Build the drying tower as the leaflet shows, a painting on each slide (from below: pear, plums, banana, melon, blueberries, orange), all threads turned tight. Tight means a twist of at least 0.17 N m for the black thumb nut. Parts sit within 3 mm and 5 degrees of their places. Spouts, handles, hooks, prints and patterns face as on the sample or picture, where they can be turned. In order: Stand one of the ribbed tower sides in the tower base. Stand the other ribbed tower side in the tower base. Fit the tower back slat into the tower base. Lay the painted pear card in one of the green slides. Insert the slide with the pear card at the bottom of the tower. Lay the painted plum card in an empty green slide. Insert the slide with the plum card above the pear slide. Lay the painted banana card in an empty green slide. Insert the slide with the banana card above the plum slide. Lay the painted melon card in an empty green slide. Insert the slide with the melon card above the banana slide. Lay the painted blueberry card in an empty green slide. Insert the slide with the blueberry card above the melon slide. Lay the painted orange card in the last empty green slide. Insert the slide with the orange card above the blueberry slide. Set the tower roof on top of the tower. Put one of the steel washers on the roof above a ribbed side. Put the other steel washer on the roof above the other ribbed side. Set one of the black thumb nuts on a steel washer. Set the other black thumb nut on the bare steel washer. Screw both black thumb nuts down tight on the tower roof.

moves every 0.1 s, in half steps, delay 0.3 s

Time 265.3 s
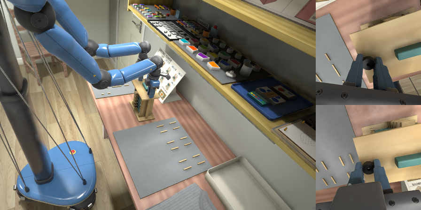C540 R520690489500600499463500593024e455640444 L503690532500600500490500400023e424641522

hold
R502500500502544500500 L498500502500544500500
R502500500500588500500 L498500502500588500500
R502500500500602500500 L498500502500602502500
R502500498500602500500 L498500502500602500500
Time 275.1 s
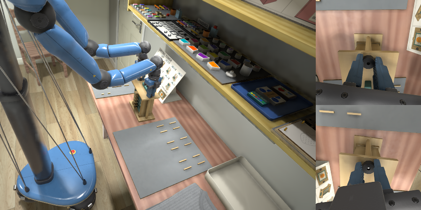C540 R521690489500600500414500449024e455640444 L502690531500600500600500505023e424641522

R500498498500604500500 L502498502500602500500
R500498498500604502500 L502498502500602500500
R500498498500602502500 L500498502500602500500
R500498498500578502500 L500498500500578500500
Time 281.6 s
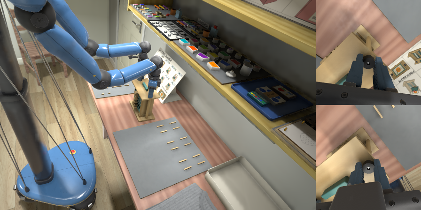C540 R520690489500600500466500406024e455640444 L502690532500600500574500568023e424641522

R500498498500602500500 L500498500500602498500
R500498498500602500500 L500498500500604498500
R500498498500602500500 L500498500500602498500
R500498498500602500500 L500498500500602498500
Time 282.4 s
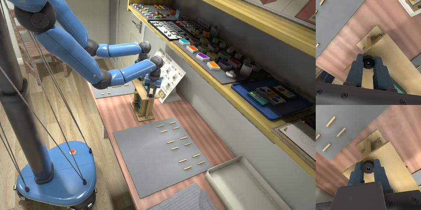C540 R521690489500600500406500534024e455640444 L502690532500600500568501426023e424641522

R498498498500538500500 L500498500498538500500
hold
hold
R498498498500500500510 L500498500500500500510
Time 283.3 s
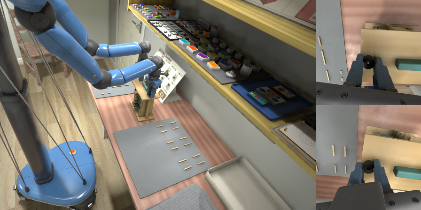C540 R521690489500600500432500573026e455640444 L503690532500600500527500404028e424641522

R500500500500492500500 L498500500500492500500
R500500500500456500500 L498500500500456500500
R500498500500420500500 L500500500500420500500
R500498500500404500500 L500500500500404500500
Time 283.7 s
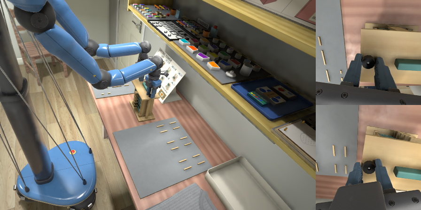C540 R521690489500600500430500571029e455640444 L502690532500600500530500405028e424641522

R500500500500402500500 L500498500500402500500
R498500500500402500500 L498498498500402500500
R498498500500400500500 L498498498500400500500
R500498500500400500500 L500500500500400500500
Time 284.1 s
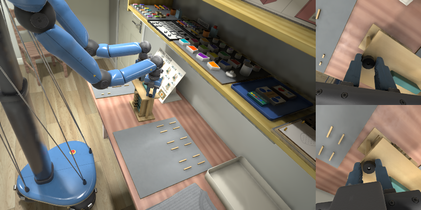C540 R521690489500600500401500512029e455640444 L502690532500600500583500444028e424641522

R500500500500400500500 L500500500500400500500
R500500500500400500500 L500500500500400500500
R500500500500402500500 L500500500500402500500
R500500500500402500500 L500500500500402500500
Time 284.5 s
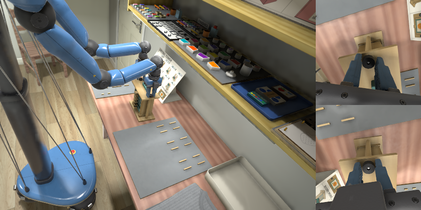C540 R521690489500600500427500432029e455640444 L502690532500600500596500527028e424641522

R498498500500400500500 L498498500500402500500
R498498500500400500500 L498498500500400500500
R500500500500402500500 L500500500500400500500
R500500500500402500500 L500500500500402500500
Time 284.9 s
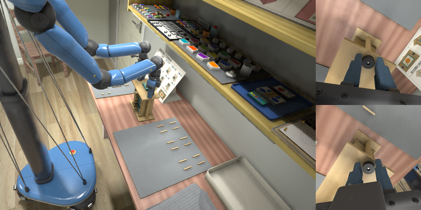C540 R521690489500600500484500401029e455640444 L502690532500600500560500580028e424641522

R500498500500400500500 L500498500500402500500
R500500500500400500500 L500498500500400500500
R500500500500402500500 L500500500498400500500
R500498500500402500500 L498500500498400500500
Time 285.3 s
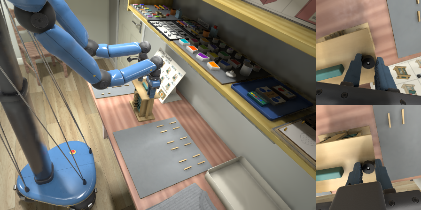C540 R521690489500600500564500424029e455640444 L503690532500600500479500598028e424641522

R498498500500400500500 L498500500500402500500
R498500500500400500500 L500500500500402500500
R500500500500408500500 L500500500500408500500
R500498500500444500500 L500498500500442500500
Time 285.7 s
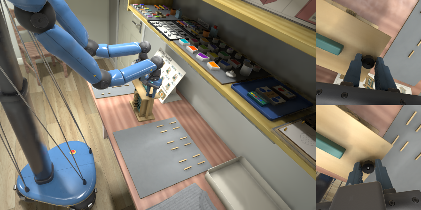C540 R521690489500600500598501480029e455640444 L502690532500600500423500563028e424641522

R500498500500480500500 L500498500500480500500
hold
R500500500500500498490 L498500500500500500490
hold
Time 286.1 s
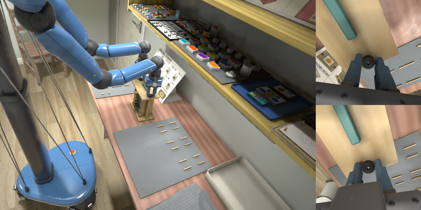C540 R521690489499600500597501524029e455640444 L503690532500600500403500524028e424641522

hold
hold
hold
hold
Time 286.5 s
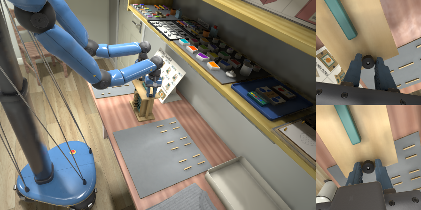C540 R521690489500600500597500524029e455640444 L502690532500600500403500523028e424641522

R500500498500508500500 L500498500500508500500
R500500498500544500494 L500498500500542500494
R500500498500580500500 L500498500500580500500
R500500500500596500500 L500498500500596500500
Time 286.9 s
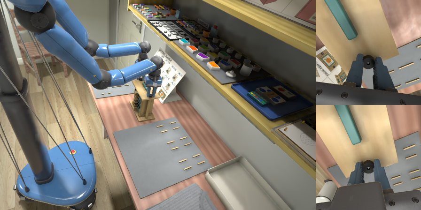C540 R521690489500600500598500522024e455640444 L502690532500600500403500526023e424641522

R500500500500598500500 L500498500500598500500
R500500498500600500500 L500498500500600500500
R500500498500600502500 L500498500500600500500
R500500498500598502500 L500498500500598500500
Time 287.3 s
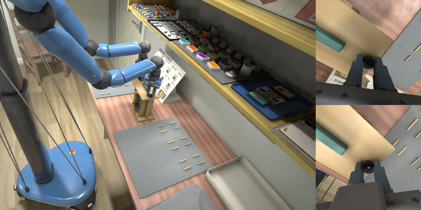C540 R521690489500600500585500447024e455640444 L502690532500600500449500586023e424641522

R500500498500598500500 L500498500500598500500
R500500498500600500500 L500498500500600500500
R500500498500600500500 L500498500500600500500
R500500498500600500500 L500498500500598500500
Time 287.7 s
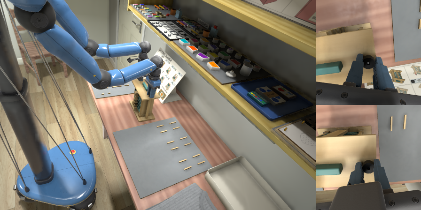C540 R521690489500600500535500406024e455640444 L502690532500600500513500599023e424641522

R500498498500600500500 L500498500500598500500
R500498498500598500500 L500498500500600498500
R500498498500598500500 L500498500500600498500
R500498498500600500500 L500498500500598498500
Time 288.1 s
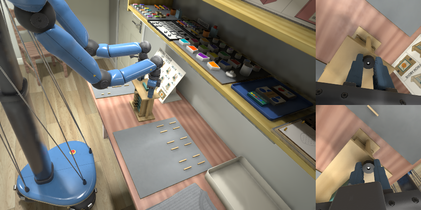C540 R521690489500600500460500409024e455640444 L502690532499600500578501563023e424641522

R500498498500600500500 L500498500500598498500
R500498498500600500500 L500498500500600498500
R500498498500598500500 L500498500500600498500
R500498498500598500500 L500498500500600498500
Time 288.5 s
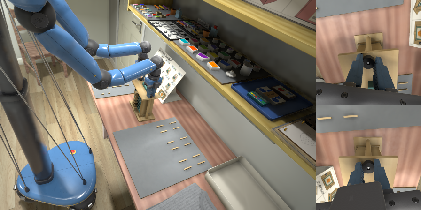C540 R521690489500600500404500470024e455640444 L502690532499600500598501483023e424641522

R500498498500600500500 L500498500498600500500
R498498498500600500500 L500498500498600500500
R498498498500592500500 L500498500498592498500
R498498498500558500500 L500498500498556498500
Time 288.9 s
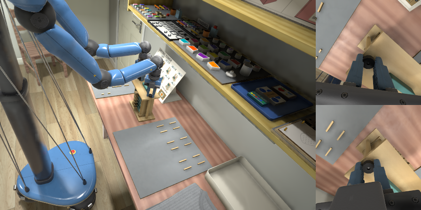C540 R521690489500600500410500544024e455640444 L502690532499600500559501419023e424641522

R498498498500520500500 L500498500498518500500
hold
hold
R498498498500498500510 L500498500498500500510
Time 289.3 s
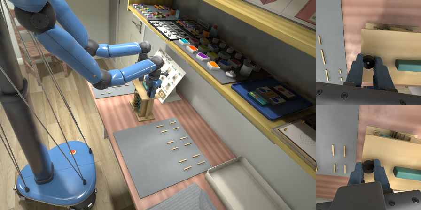C540 R521690489500600500431500573024e455640444 L502690532499600500528500404023e424641522

R498498498500498500505 L500498500498500500505
hold
hold
L498498498500498500500
R500500500500500500500
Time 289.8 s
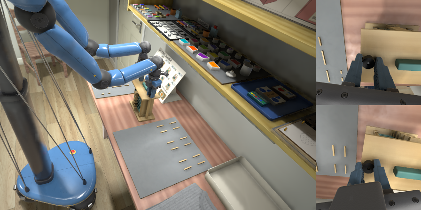C540 R521690489500600500431500573028e455640444 L503690532500600500527500404033e424641522

R500500500500476500500 L498500500500476500500
R500498500500434500500 L498500500500436500500
R500498500500408500500 L500500500500408500500
R500500500500400500500 L500500500500398500500
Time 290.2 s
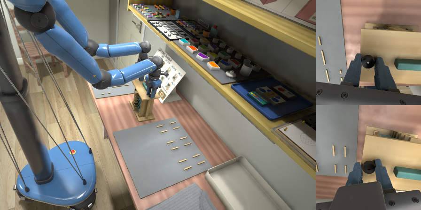C540 R521690489500600500421500562029e455640444 L502690532500600500541500409028e424641522

R500500500500398500500 L500500500500398500500
R498498500500398500500 L498500500500398500500
R498498500500398500500 L498498500500398500500
R500500500500396500500 L500498500500398500500
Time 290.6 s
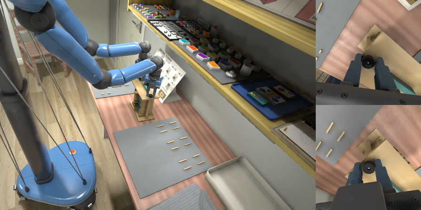C540 R521690489500600500400500500029e455640444 L503690532500600500589500454028e424641522

R500500500500398500500 L500500500500398500500
R500500500500398500500 L500500500500398500500
R500500500500398500500 L500500500500396500500
R498498500500398500500 L500498500500396500500
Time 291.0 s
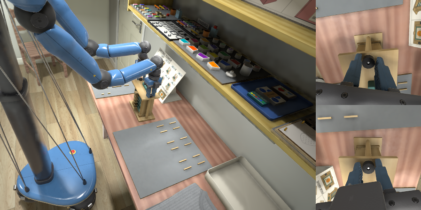C540 R521690489500600500430500429029e455640444 L502690532500600500595500530028e424641522

R498498500500398500500 L498498498500398500500
R500500500500398500500 L498498498500398500500
R500500500500398500500 L500500500500398500500
R500498500500398500500 L500500500500398500500
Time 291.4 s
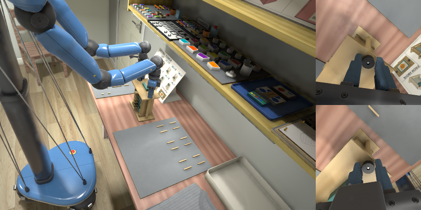C540 R521690489500600500500500400029e455640444 L502690532500600500545500589028e424641522

R500500500500396500500 L500500500500398500500
R500500500500396500500 L500500500500398500500
R500498500500398500500 L500498500500398500500
R498498500500398500500 L498498500498398500500
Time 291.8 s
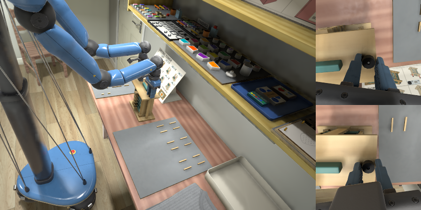C540 R521690489500600500578500437029e455640444 L503690532500600500460500592028e424641522

R498500500500398500500 L498500500498398500500
R500500500500398500500 L500500500500398500500
R500498500500398500500 L500498500500398500500
R500498500500398500500 L500498500500398500500
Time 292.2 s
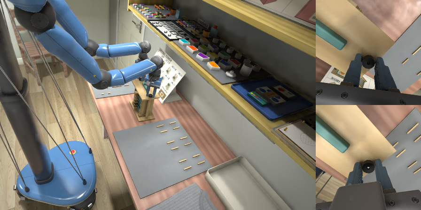C540 R520690489500600500600500501029e455640444 L502690532500600500411500546028e424641522

R500500500500422500500 L500500500500420500500
R500500500500462500500 L500500500500462500500
hold
hold
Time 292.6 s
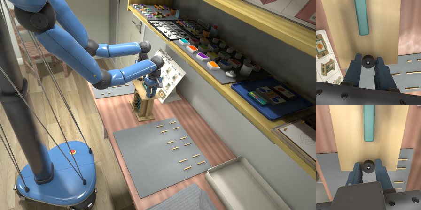C540 R521690489499600500575500566029e455640444 L503690532500600500403500476028e424641522

R498500500500502500487 L498500500500500500487
hold
hold
L500498500
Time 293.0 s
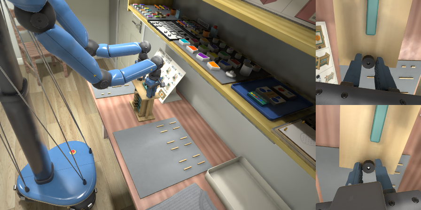C540 R521690489499600500573500569027e455640444 L502690532500600500404500472027e424641522

hold
hold
R500500498500508498490 L500500500500510500490
R500502498500522498500 L500502500500524500500
R500504498500548500500 L500504500500548500500
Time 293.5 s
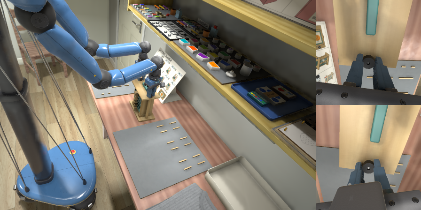C540 R521690489499600500573501569023e455640444 L502690532500600500404500472023e424641522

R500504498500576500500 L500504500500576500500
R500504498498594500500 L500504500500594500500
R500504498498600500500 L500504500500598500500
R500504498498600500500 L500504500500598498500
